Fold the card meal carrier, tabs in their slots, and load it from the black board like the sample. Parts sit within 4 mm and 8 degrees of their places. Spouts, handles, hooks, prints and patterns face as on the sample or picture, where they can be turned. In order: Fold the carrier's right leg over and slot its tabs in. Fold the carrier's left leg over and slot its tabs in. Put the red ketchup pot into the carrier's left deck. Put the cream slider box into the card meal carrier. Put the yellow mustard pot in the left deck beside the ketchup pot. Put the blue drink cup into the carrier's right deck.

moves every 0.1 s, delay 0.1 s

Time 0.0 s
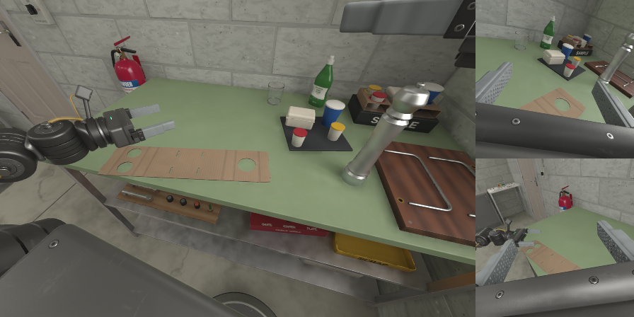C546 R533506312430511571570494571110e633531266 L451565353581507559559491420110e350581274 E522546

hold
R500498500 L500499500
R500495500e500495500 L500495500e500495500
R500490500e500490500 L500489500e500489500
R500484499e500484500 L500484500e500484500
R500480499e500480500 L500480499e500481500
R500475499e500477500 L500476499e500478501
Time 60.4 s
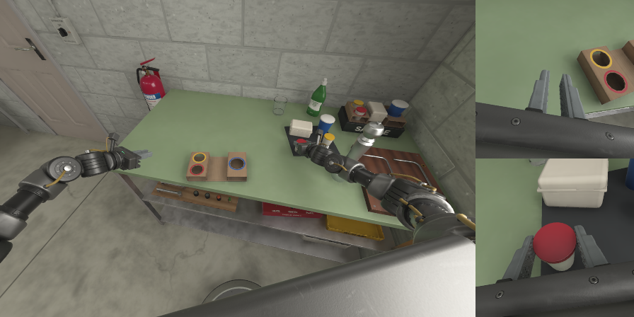C550 R582665419492548587600500509052e613609305 L402643380540555573587502451016e364597268 E487549

hold
R500500500500500500497
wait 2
R500497500 L500500500500500500540
R500493500 L500500500500500500540
R498487499 L500500500500500500540
R494483498 L500499500500500500540
R484481495500499500500 L500499499500500500540
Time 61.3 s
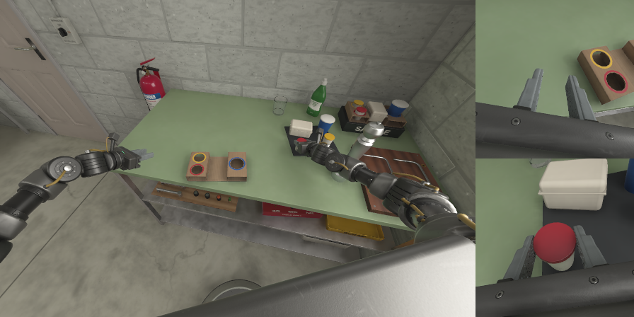C550 R581662419492548587600500509051e615607304 L402643380540555573587501451047e364597268 E487549

R472482492500498500500 L500500499500500500540
R457484487500497500500 L500501500500500500534
R444486484500495500500 L500500500
R436488482500494500500
R433490481500493500500
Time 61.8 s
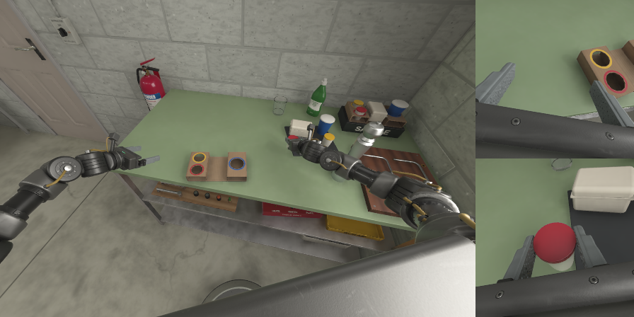C550 R562654413487548587599500515051e613608306 L402643380540555573587502451103e364597268 E487549

R432492479500493500500
R433494480500493500500
R433495480500493500500 L500500500
R434496481500494500500
R434497480500494501500e464515507
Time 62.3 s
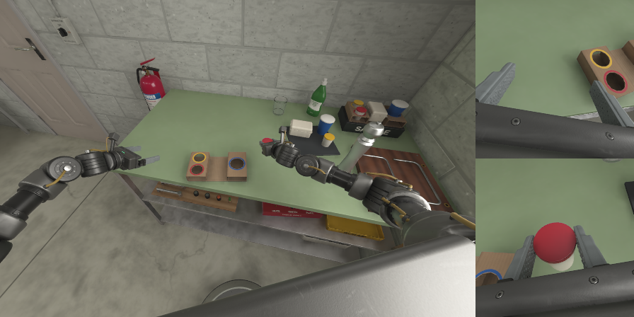C550 R527650403477549584596500527051e599615310 L402643380540555573587502451103e364597268 E487549

R435498480500494501500e462514506
R435498480500493500500e460511507
R436499481500493500500
R437501481500494500500
R436501481500494500500
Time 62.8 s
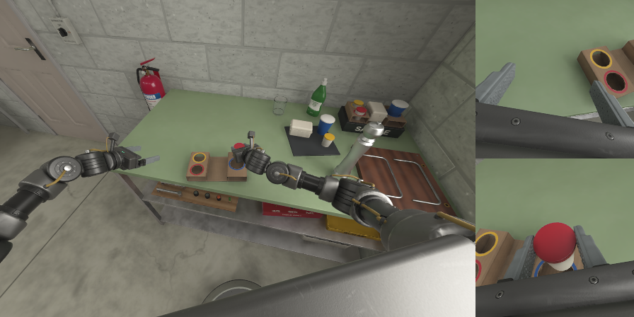C550 R493650393467549581593500537051e578620314 L402643381540555573587502451103e364597268 E487549

R436501481500494500500
R436503480500493500500
R437505480500493500500e451503498
R441507481500494500500
R455507485500496500500
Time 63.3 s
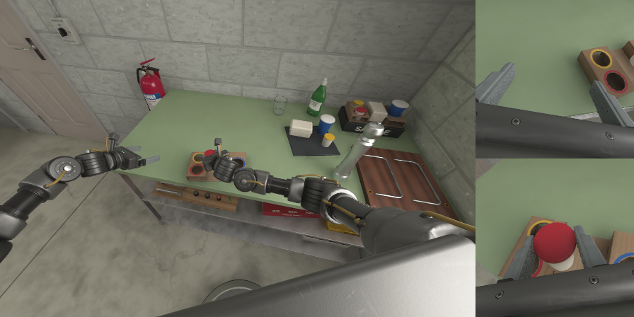C550 R460651383459549577588500547051e553621315 L402643380540555573587502451103e364597268 E487549

R470504490501497500500
R485502495500498501500
hold
hold
R501500500
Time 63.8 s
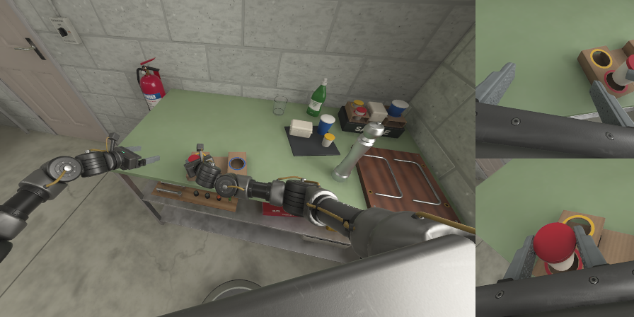C550 R449653380455548575586500551051e546621314 L402643380540555573587501451103e364597268 E487549

hold
hold
R500505499
R501511499
R501518499
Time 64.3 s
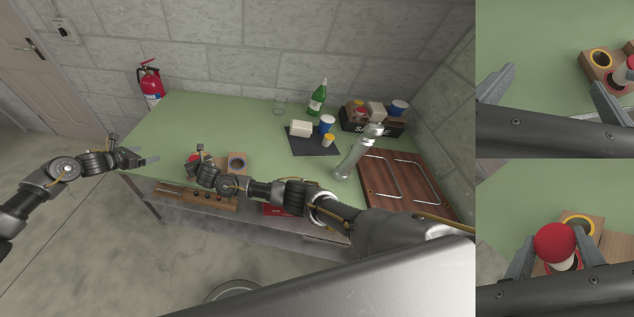C550 R449655380455548575586500551051e546621313 L402643380540555573587501451103e365597268 E487549

R500521500
R500522499
R500520499
R500515499
R500509500
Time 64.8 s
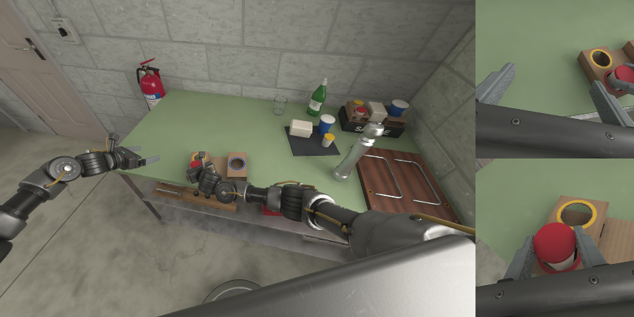C550 R449665380455548575586500551051e544623311 L402643380540555573587501451103e365597268 E487549

R501504500
hold
hold
R500500500
R500500500500500499520
hold
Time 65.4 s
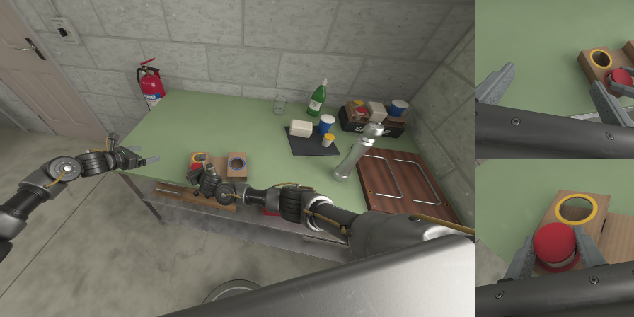C550 R449667380455548575586500551051e543623311 L402643381540555573587501451103e364597268 E487549

hold
hold
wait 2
R500499500
R501495498
R502489497
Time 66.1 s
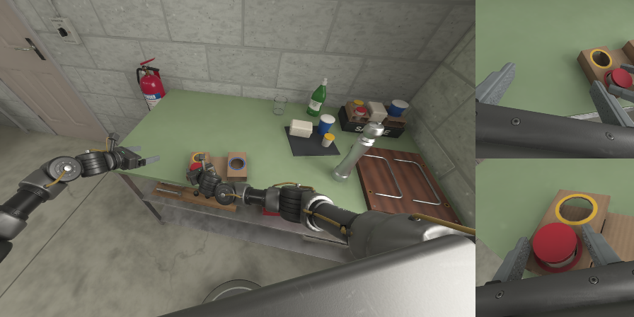C550 R449666380456549575586500551071e544623311 L402643380540555573587501451103e365597268 E487549

R506480495500500501500
R511474495
R523473496500502501500e526501504
R536477499500503500500
R551485500500505500500
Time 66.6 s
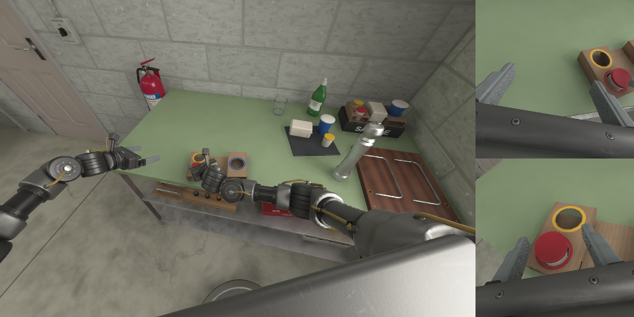C550 R458654377457548576587501549071e555623313 L402643381541555573587501451103e365597268 E487549

R561489501501508500500
R569495501500509500500
R571498501500509500500
R571500501500509500500e551497491
R568501501500509500500e547496488
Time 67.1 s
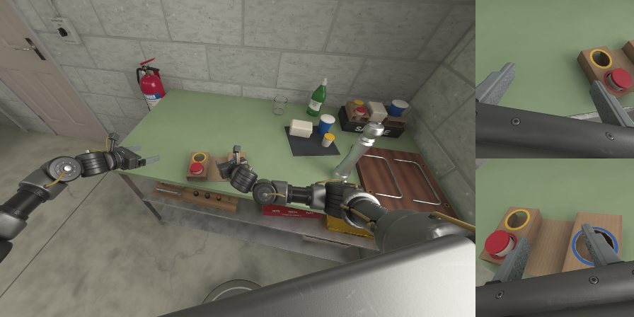C550 R492651378468548582593501536071e582621312 L402643380540555573587501451103e364597268 E487549

R567501501500509500500
R565500501501509500500
R566500501500509500500
R564499501500509500500
R552499501500507500500
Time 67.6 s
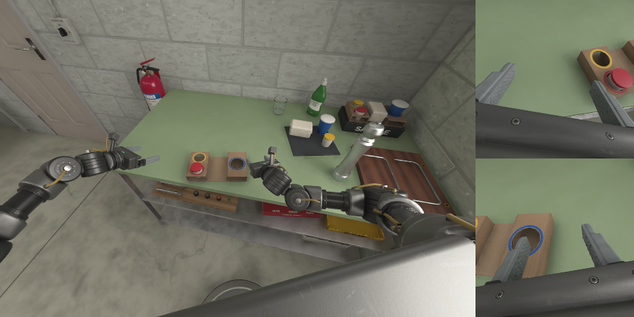C550 R526651378481548586598501521071e606616304 L402643380540555573587501451103e364597268 E487549

R535499500500505500500
R517499500
R506499500500501499500
hold
hold
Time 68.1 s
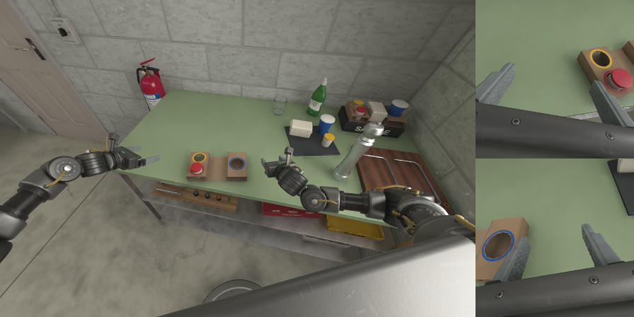C550 R536651378485548586599500516071e612613302 L402643380540555573587501451103e365597268 E487549

R499500500
hold
hold
R500500500 L500499500
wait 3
B500500498
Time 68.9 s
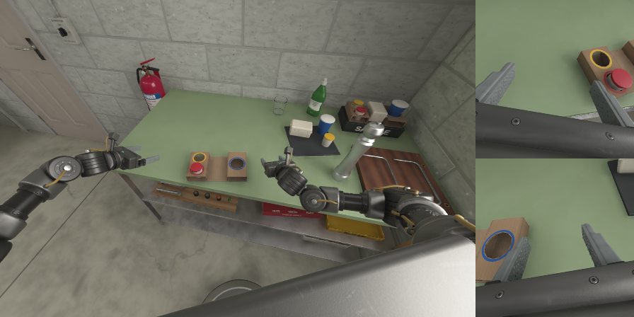C550 R535651378485548586599500516071e612613302 L402643381540555573587502451103e364597268 E487549

B500500491
B500500481
R501500500 L502500500 B499500469
B499500459
R503500500 L503499501 B499500449
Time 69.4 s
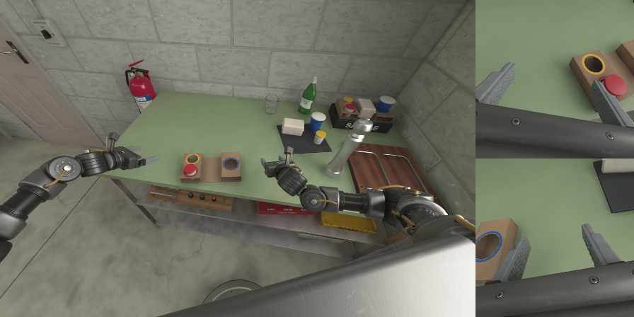C550 R536651378486548586599500516071e612613302 L403643380541555573587501451103e365597268 E487549

B499500442
B498500435
R500500499 L501500500 B498500429
B499500423
R501500499 B499500419
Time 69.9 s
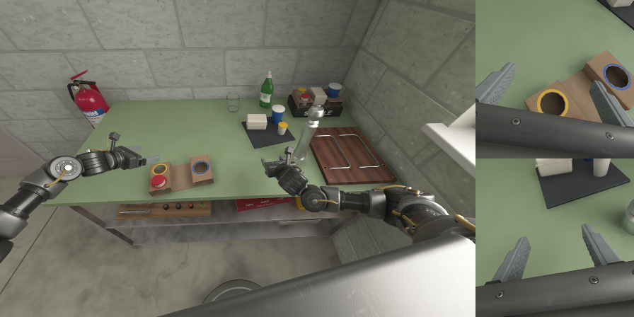C550 R536651378486548586599500516071e612613302 L403643381541555573587501451103e365597269 E487549

B498500417
B498500415
B498500415
B499500417
B498500421
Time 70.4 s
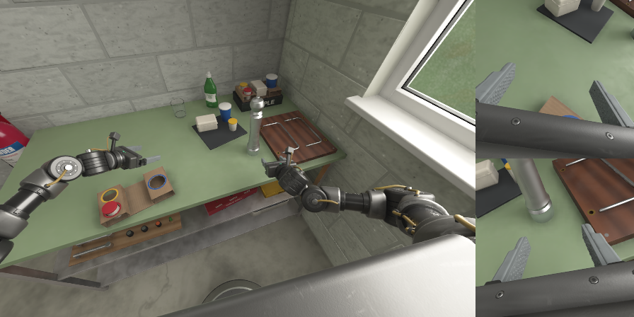C550 R536651378485548586599500517071e612613302 L403643381540555573587501451103e365597269 E487549

B499500426
B499500432
B499500437
B498500445
L499500499 B499500454
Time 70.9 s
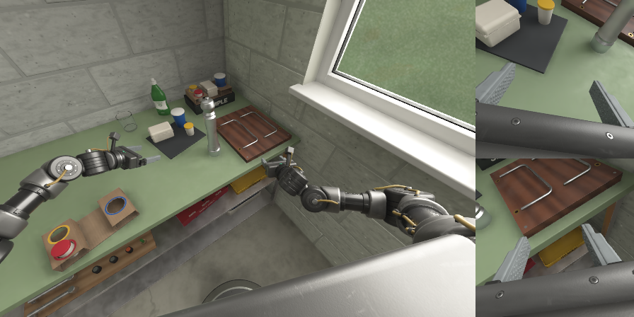C550 R536651378485548586599500517071e612613301 L403643381540555573587501451103e365597269 E487549

R499499500 B499500464
L498500499 B499500474
B500500484
R498500500 L498500498 B502500493
R498500500 L498500499 B508500496
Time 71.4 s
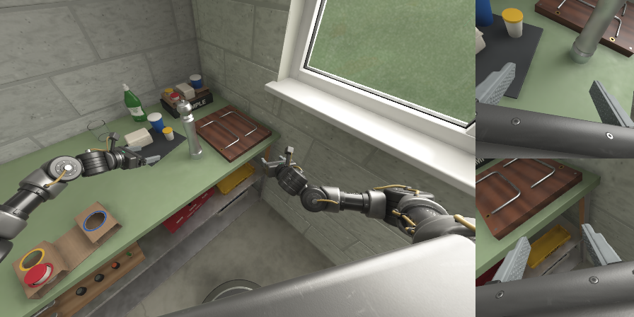C550 R536651378485548586599500517071e612613302 L403643381540555573587502451103e364597269 E487549

B519500494
B533500488
B545499483
B554499479
R501502503 L502502504 B562499477
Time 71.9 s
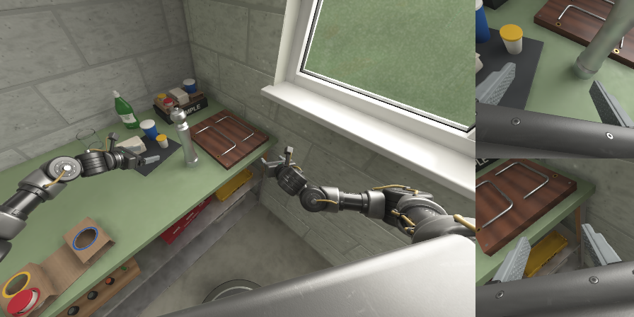C550 R536651378485548586599500516071e612613302 L403643381540555573587502451103e364597269 E487549

B565499476
B567498474
B566498474
B562499477
B556499480
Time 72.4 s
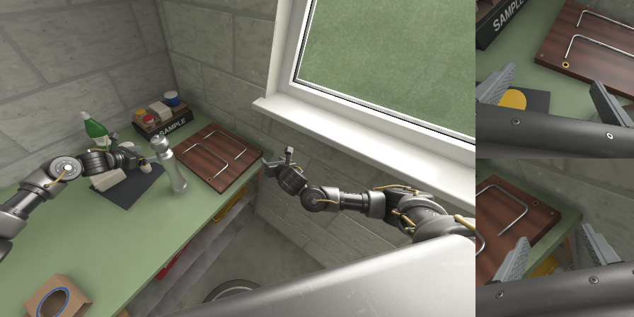C550 R536651378485548586599500516071e612613301 L403643380540555573587501451103e365597268 E487549

B547499482
R499498497 L499498496 B537499485
B524500491
hold
R501498497 B499500500
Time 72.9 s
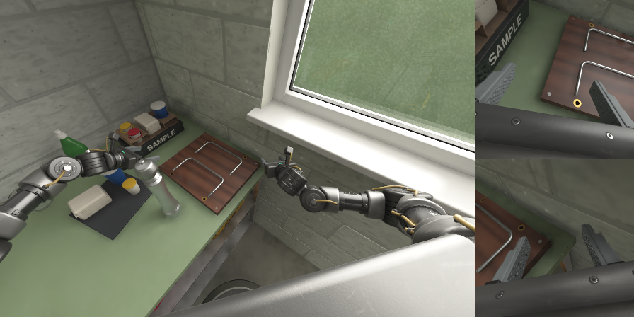C550 R536651377486549586599500516071e612613300 L403644380541555573587501451103e365597267 E487549

B495499502
R501501500 B490499504
hold
hold
hold
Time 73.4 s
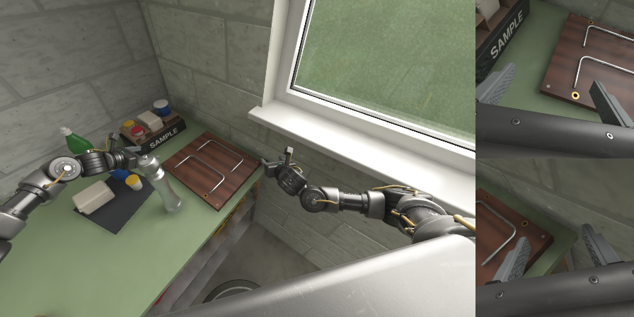C549 R536651378485548586599500516071e612613303 L403643381540555573587502451103e364597269 E487549

hold
hold
hold
hold
hold
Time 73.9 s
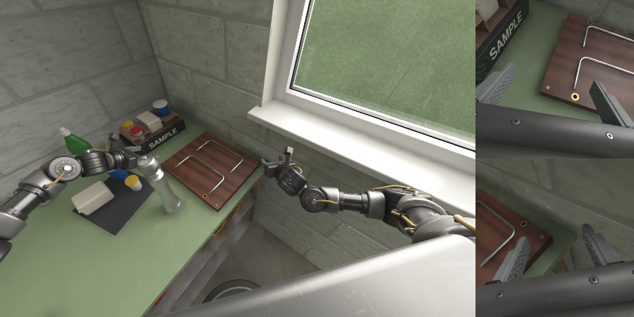C550 R536651378485548586599500516071e612613302 L403643380540555573587501451103e364597268 E487549

hold
hold
hold
hold
hold
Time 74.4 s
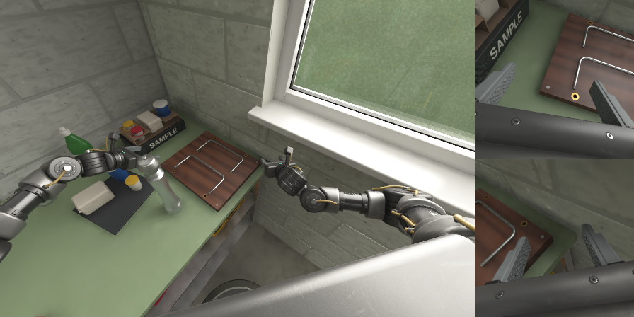C550 R536651378485548586599500516071e612613302 L402643380540555573587501451103e364597268 E487549

hold
hold
Re499506495
Re497514486
Re494520479
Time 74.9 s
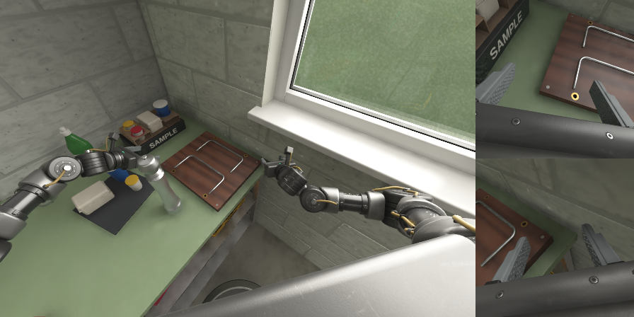C550 R535651378485548586599500517071e611616299 L403643380540555573587501451103e364597268 E487549

Re492522477
Re490523476
Re488523476
Re485522475
Re483522476
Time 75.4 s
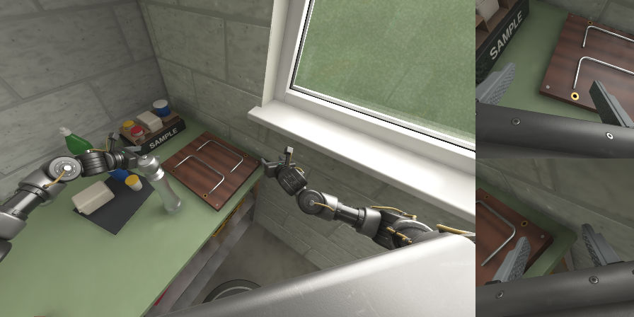C550 R536651378485549586599500517071e606627287 L402643380540555573587501451103e364597268 E487549

Re484519479
hold
hold
hold
hold
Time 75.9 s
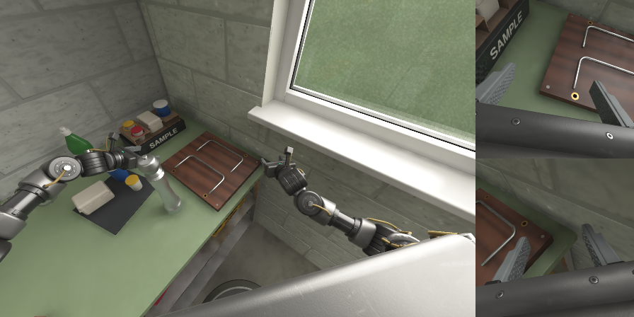C550 R536651378485548586599500516071e602632282 L403643380540555573587501451103e364597268 E487549

E507501
E529502
E561504
E595505
E619507
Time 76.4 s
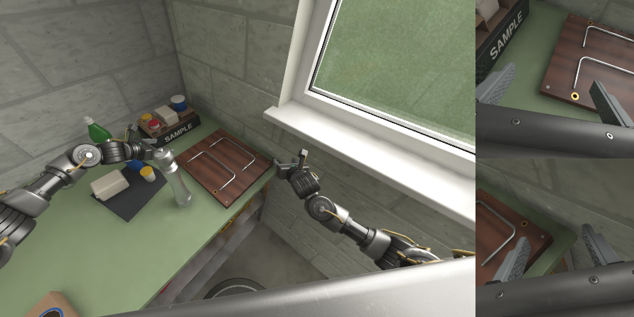C550 R563651368503548588600500497071e610632261 L433643396554555564576502435103e374597294 E499550

E627507
E617507
E589505
E554503
hold
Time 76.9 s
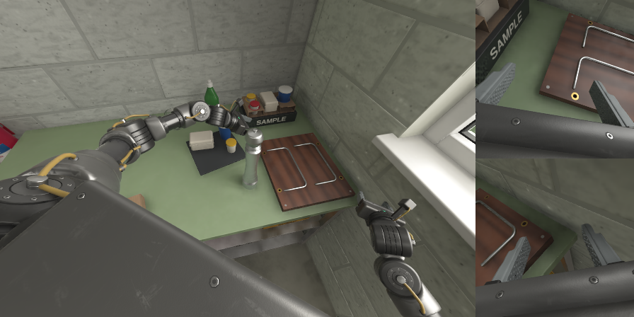C552 R626650314548548573584500445071e609631198 L530642406579555526531501405103e426596350 E530552

hold
hold
hold
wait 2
L489500501
L475501503500500501500
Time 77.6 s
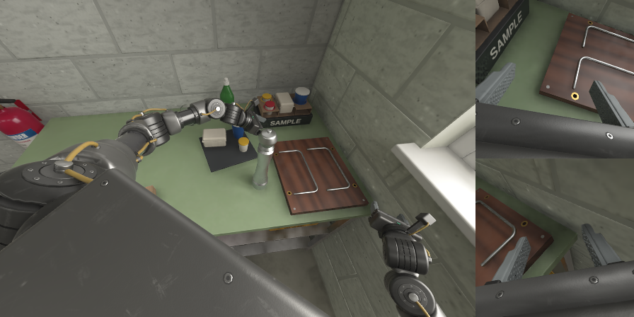C552 R628650310550548572582500442071e608631195 L535642405580555524527501404103e428596352 E532552

L456500506499501502500
L444498509499501503500
L437497510499501503500
L439497508499502503500
L440497508498502503500
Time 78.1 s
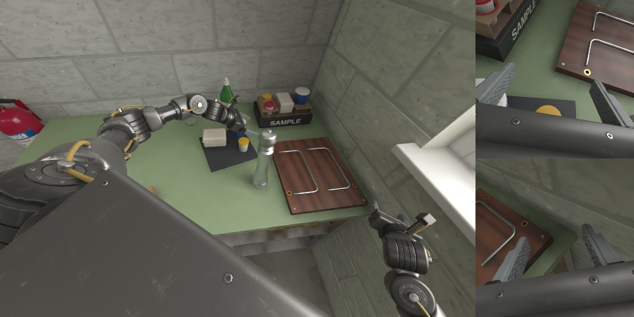C552 R629650310550548572582500442071e608631195 L510642409578558522526501403103e411589350 E532552

L439497509498501503500
L436501509499501503500
L435506509499501503500
L440515509499501503500
L448522508499501503500
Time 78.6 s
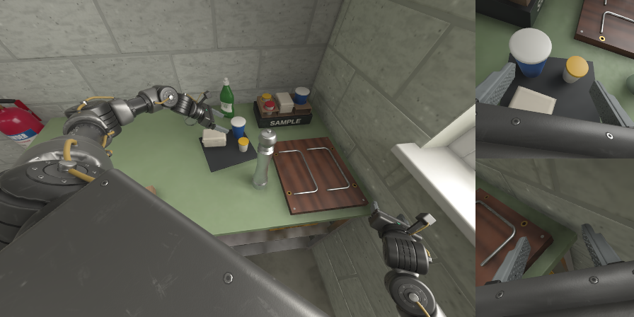C552 R628650310550548572582500442071e608631195 L478642413575563519524501403103e397581346 E532552

L463523505499501503500
L478518503499501502500
L490511501
hold
L500500500
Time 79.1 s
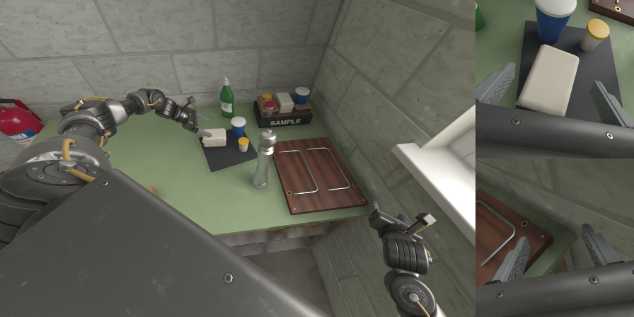C552 R628650310550548572582500442071e608631195 L463651415574565517522500403103e397581345 E532552

hold
hold
hold
L501500501
hold
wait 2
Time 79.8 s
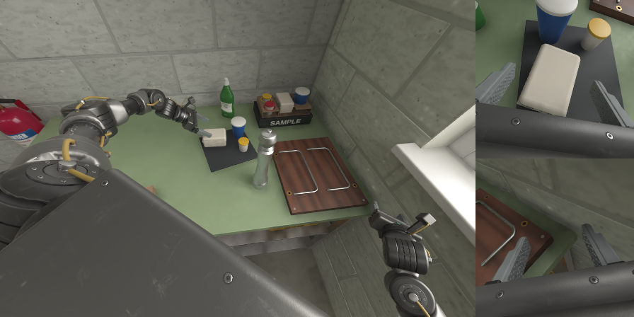C552 R628650310550548572582500442071e608631195 L463651416574565517522500403103e397581346 E532552

L503504500500501500500
L505508500500502500500
L507513501500502500500
L508516501
L509517501500501500500
L507516501
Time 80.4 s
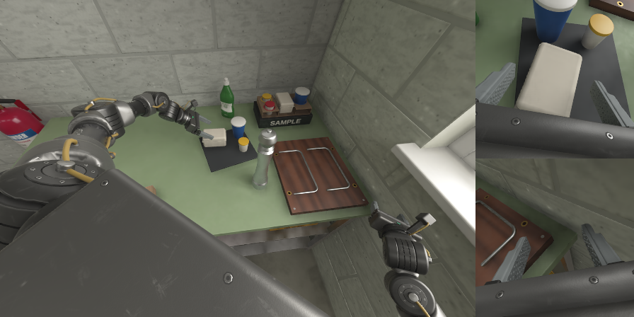C552 R628650310550548572582500442071e608631195 L467657416574565515520500402103e403585348 E532552

L508515501
L508514501
L506511501
L504508501
hold
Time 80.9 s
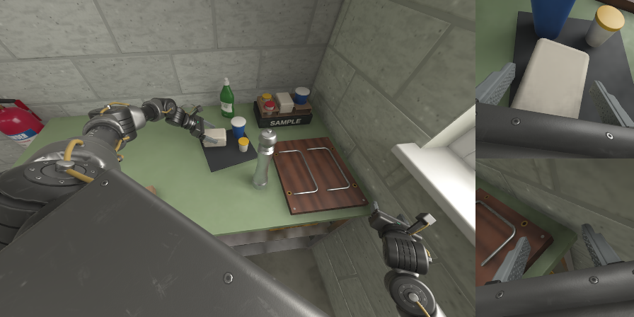C552 R628650310550548572582500442071e608631195 L470664417574565515519500402103e409589349 E532552

hold
hold
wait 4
L499500500500500500497
hold
hold
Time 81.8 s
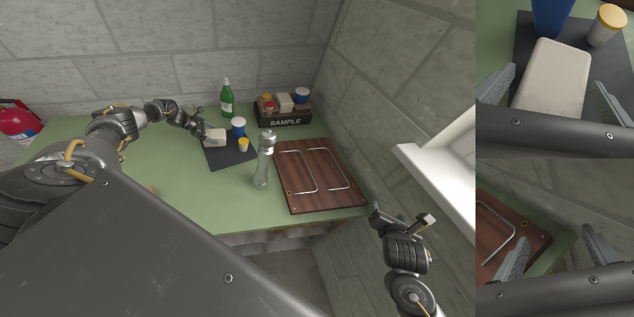C552 R628650310550548572582500442071e608631195 L470665417574565515519500402102e410589349 E532552

L501500500500500500497
hold
L500499499500500500497
hold
L500500500500500500497
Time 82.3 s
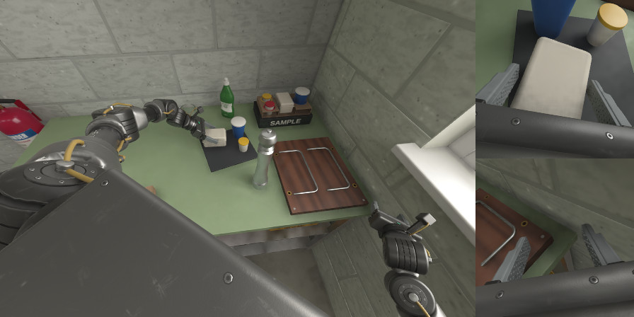C552 R628650310550548572582500442071e608631195 L470665417574565515519500402094e409589349 E532552

hold
L500500500500500500497
hold
L500500500500500500497
hold
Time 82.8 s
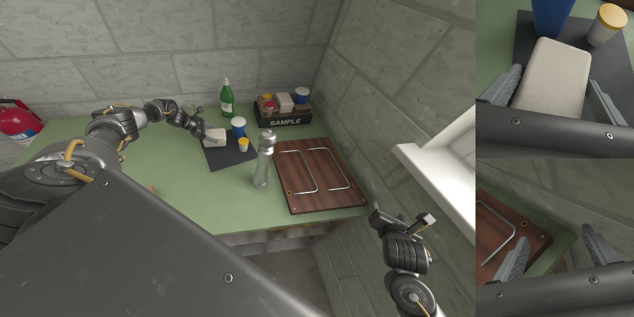C552 R628650310550548572582500442071e608631195 L470665417574565515519500402085e410589349 E532552

L500500500500500500497
hold
L500500500500500500497
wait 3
L500500500500500500497
hold
hold
L500495499
L500491499
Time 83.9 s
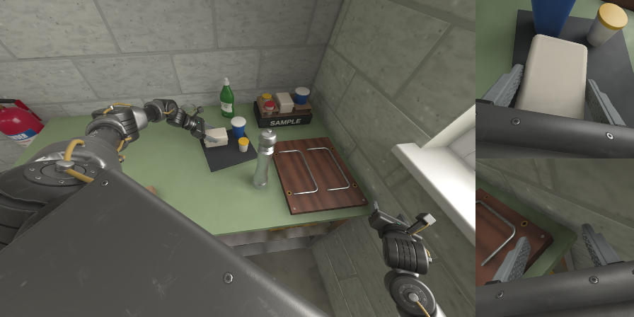C552 R628650310550548572582500442071e608631195 L470665417574565515519500402083e409588349 E532552

L497486495500498500500
L493484490500495500500
L485487481500490500500
L481491475500485500500
L483496476500485500500
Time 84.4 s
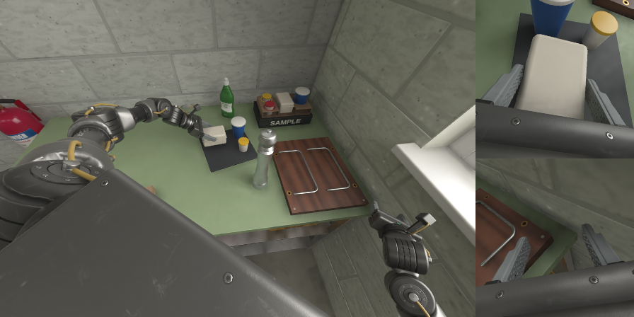C552 R628650310550548572582500442071e608631195 L466659411572566522529500404083e392586340 E532552

L490498484500489499500
L496500493500495499500
L500501498
L501501500500500500500
hold
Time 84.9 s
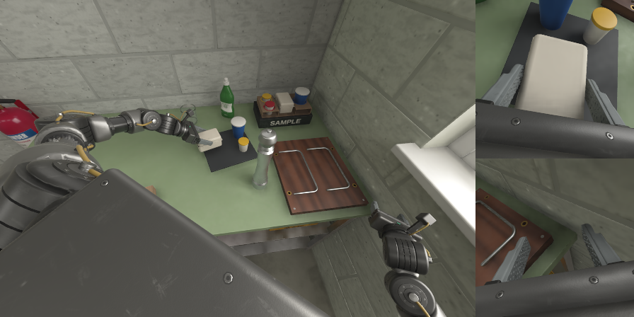C552 R628650310550548572582500442071e608631195 L462658406569566532542500409083e385584335 E532552

hold
B500500508
B500500521
R500500501 L498500500 B500500537
R498499501 B501500551
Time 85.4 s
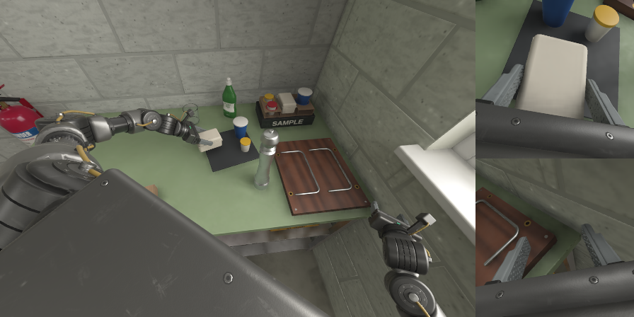C552 R628650310550548572582500442071e608631197 L462658406568566532542500409083e383584334 E532552

L496500500 B501500562
R498499501 B501500571
B500500574
L500499499 B500500576
B501500574
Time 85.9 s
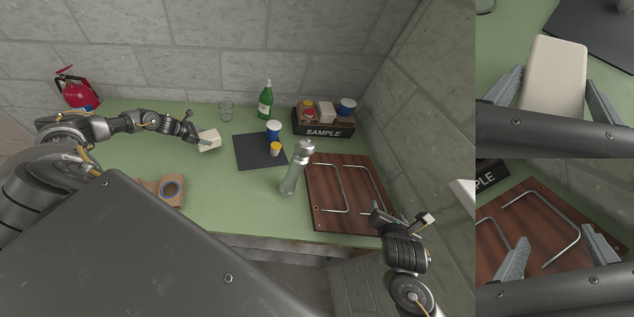C552 R628650310550548572582500442071e608631198 L462658406569566531542500409083e382584332 E532552

B501500568
B501500559
B501500548
R501500499 L502499499 B502500535
B501500520
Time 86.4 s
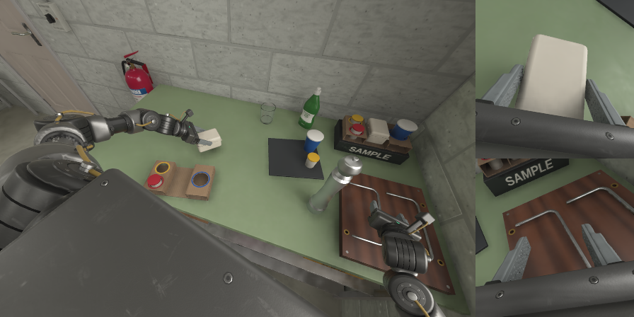C552 R628650310550548572582500442071e608631196 L462658406569565531542500409083e384584334 E532552

R502501498
L502499500
R501500498 L502499500
hold
hold
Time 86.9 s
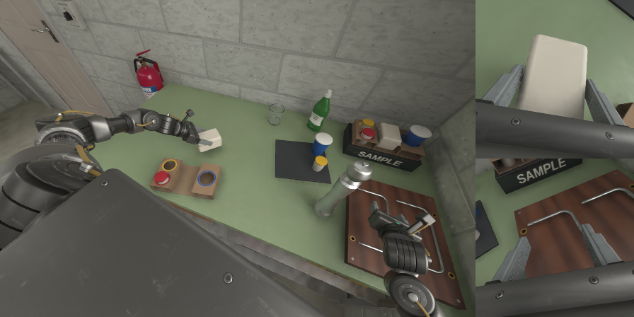C552 R628650310550548572582500442071e608631195 L462658406569566532542500409083e385584335 E532552

hold
hold
hold
L498494493500499500500
L495488486500496500500
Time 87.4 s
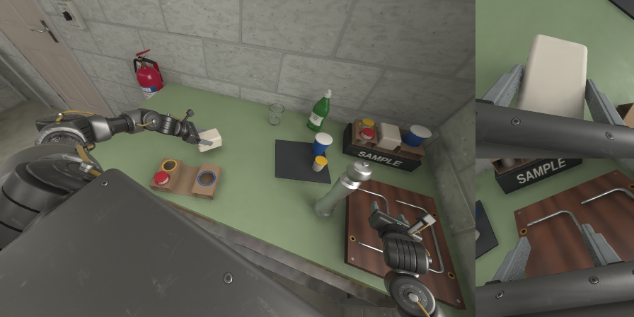C552 R628650310550548572582500442071e608631195 L463658406569566532542500409083e384583335 E532552

L488483474500489500500
L484482462500482500500
L481484453501475500500
L479488450501470499500
L478494448500468499500
